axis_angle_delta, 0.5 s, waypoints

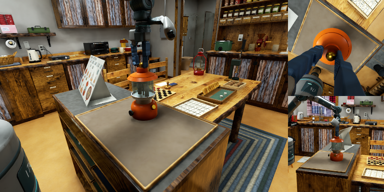R 667 68 268, 0 0 -100, 32 -95 0, 36. Camera 251 -470 388, 56 74 -37, 79 -61 -5

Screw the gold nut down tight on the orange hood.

position: 1.0 1.1 -0.1; rotation: 0.00 0.00 1.00 59.2
